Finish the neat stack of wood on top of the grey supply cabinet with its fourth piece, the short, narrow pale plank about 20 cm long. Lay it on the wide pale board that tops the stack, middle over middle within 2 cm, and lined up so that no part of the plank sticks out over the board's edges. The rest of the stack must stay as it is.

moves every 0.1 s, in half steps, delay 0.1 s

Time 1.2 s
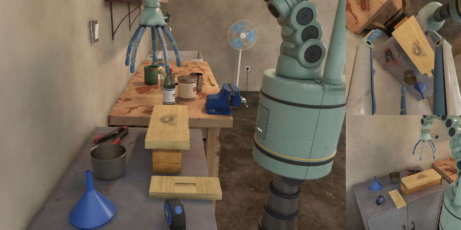C522 R480552506500600500497500400182t500400692i595469692m559581692r441581692l405469692e529456504

hold
Ri504499499l496499499
Ri515495493l485495493
Ri527491486l473491486
Ri530490483l470490483
Ri526492483l474492483
Ri517494487l483494487
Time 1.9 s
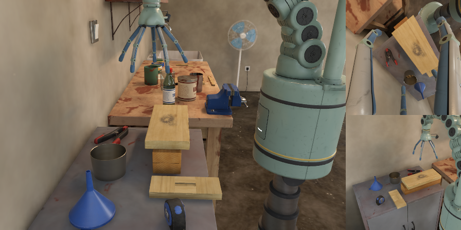C522 R480552506500600500497500400182t500400691i621461679m559581692r441581692l379461679e529456504

hold
hold
R500500496
R507500480t500506500m497495500r503495500
R514502461t500512500m493491500r507491500
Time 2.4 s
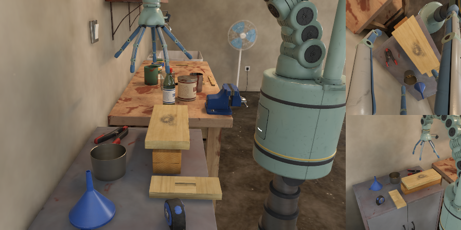C522 R480552505500600500497500400182t500400692i638455666m559581692r441581692l362455666e529456504

R521504439t500511500m493491500r507491500
R524508423t500509500m494491500r506491500
R529514413t500506500m494491500r506491500
R531520408t500505500m494491500r506491500
R533526406t500506500m494491500r506491500
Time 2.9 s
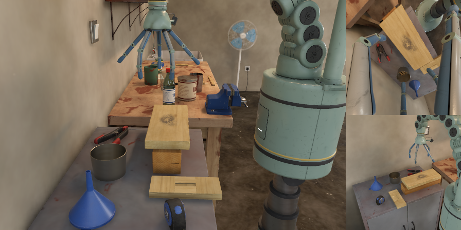C522 R487555487500600500497500400151t500416692i638455666m547565692r453565692l362455666e533454493

R531526406t500507500m494491500r506491500
R533530408t500508500m494491500r506491500
R531534408t500508500m493491500r507491500
R529538409t500508500m494492500r506492500
R531542414t500508500m497496500r503496500
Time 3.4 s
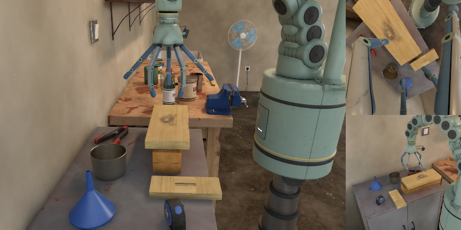C522 R495563462500600501497501400120t500428692i638455666m537551692r463551692l362455666e537455476

R531548416t500509500m498498500r502498500
R529552415t500505500
R529556417t500505500i499500501m495493500r505493500l501500501
R526560421t500499500i500500499m500499500r500499500l500500499
R524564425t500500499
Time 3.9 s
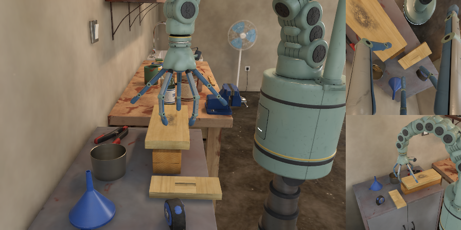C522 R503577439500600501497501400103t500438692i638455666m533545692r467545692l362455666e538463458

R524570431t500502500i501500498l499500498
R522578437i503499497l497499497
R517580445i503499498l497499498
R514578461t500501500
R509572474i505498495l495498495
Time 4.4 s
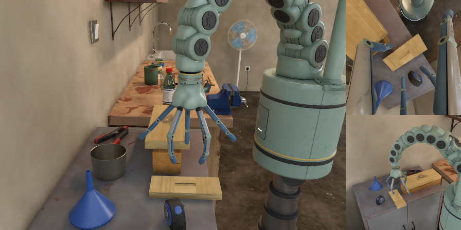C522 R509595423500600501497501400105t500440692i633457671m534547692r466547692l367457671e538477442

R505556486
R504542494i503499497l497499497
R500524498
R498510500
R500502500
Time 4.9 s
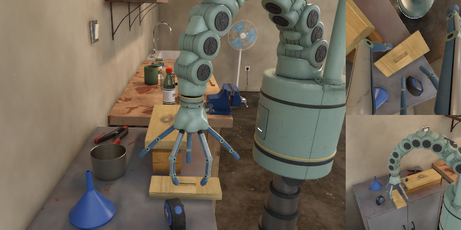C522 R510609419500600500497500400105t500441692i638455666m534547692r466547692l362455666e535488437

hold
R500500500
hold
R500502500
R500514500
R500526502
R500536502
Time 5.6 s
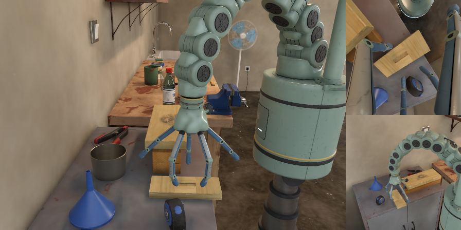C522 R510610419500600500497500400105t500441692i638455665m534547692r466547692l362455665e535489437

R500538502
R500536502
R500528500t500503500m499498500r501498500
R500522500t500508500m495493500r505493500
R500516500t500512500m493491500r507491500
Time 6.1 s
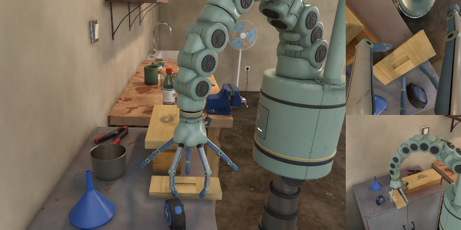C522 R510619420500600500497500400104t500441692i638455665m534547692r466547692l362455665e533496436

R500510500t500505500m497496500r503496500
Rt500509499i498501502m496494499r504494499l502501502
Rt500520496i491503508m490486497r510486497l509503508
Rt500531492m484478494r516478494
Rt500532492i491503507m484478494r516478494l509503507
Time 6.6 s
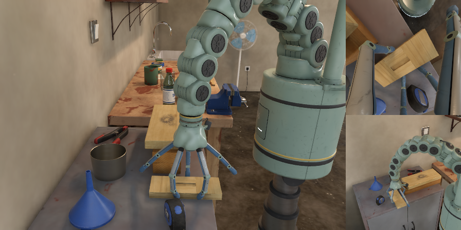C522 R510621419500600500497500400085t500451691i636456668m529539691r471539691l364456668e532498435

Rt500534491i491503507m483477494r517477494l509503507
Ri491503507l509503507
Rt500533492i491503506m484478495r516478495l509503506
R500496500t500532492i490503506m485479495r515479495l510503506
R500484500500502500500i490503506l510503506
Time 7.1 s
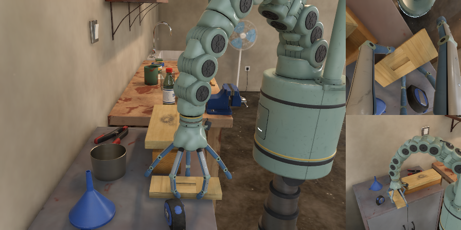C522 R510621419500600500497500400082t500452691i621461680m527538691r473538691l379461680e532498435

R500468500500504500500i490503506l510503506
R500450500500510500500i490503505m486479495r514479495l510503505
R498436500500516500500i494502503m486479495r514479495l507502504
R496426502500524500500i496501502m486479495r514479495l507502504
R496422506500530500500i497501501m486479495r514479495l508503504
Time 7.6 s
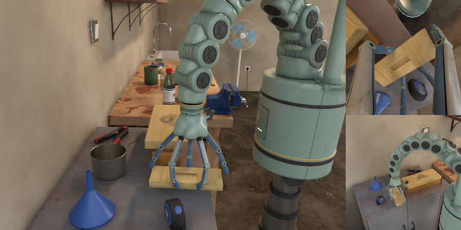C522 R510614420500600500491500400082t500451691i606466688m528538691r473538691l388464685e535490437

R495422510500534500500m486479495r514479495l506502503
R493430514500536500500m486479495r514479495
R493440520500538498500m486479495r514479495l508502504
R493448526500538498500m486479495r514479495
R492458532500536500500m486478495r514479495
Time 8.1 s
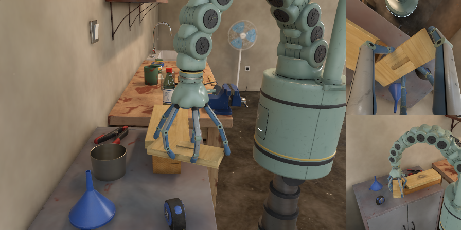C522 R508592423500600499459499409082t500451691i602467689m528538691r473538691l388464685e539475442

R490466535502536500500m487478495r513479495
R490472543502538498500m487478495r513479495
R489480549500536498500m487478495r513479495
R487488555500536500500m487478495r513478495
R487492561502536500500m487478495r513478495
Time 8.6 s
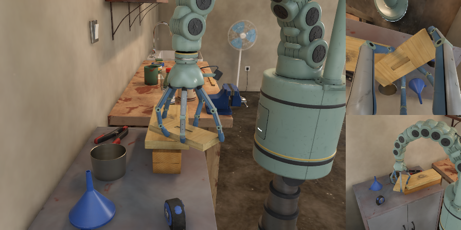C522 R506584433500600499430500428082t500452691i602467689m528538691r473538691l388464685e540469450

R486496567502538500500m487478495r513478495
R486500575500538500500m487478495r513478495
R483504581500536500500m487478495r513478495
R481506585502536500500m487478495r513478495
R479510591502538500500m487478495r513478495
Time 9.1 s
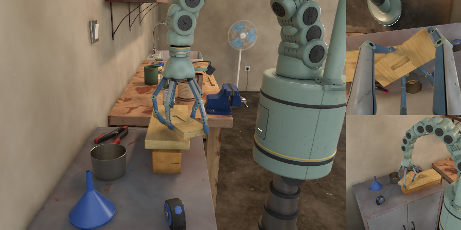C522 R502584452500600499410500456082t500451691i602467689m528538691r473538691l388464685e536467462

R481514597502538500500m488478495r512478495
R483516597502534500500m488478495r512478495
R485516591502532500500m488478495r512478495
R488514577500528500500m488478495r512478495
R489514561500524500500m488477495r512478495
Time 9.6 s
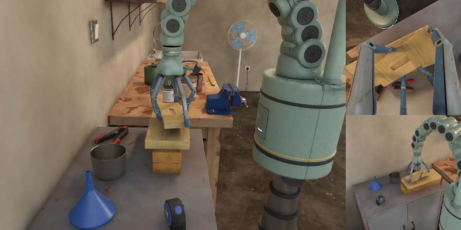C522 R497587475500600500401500485082t500452691i602467689m528538691r473538691l388464685e530468479

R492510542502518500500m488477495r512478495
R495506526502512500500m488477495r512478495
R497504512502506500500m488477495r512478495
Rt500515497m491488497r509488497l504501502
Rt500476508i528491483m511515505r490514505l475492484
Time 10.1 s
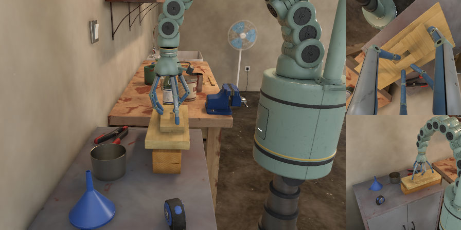C522 R495590488500600500400500503032t500482684i602467689m514519687r486520687l395466688e527470487

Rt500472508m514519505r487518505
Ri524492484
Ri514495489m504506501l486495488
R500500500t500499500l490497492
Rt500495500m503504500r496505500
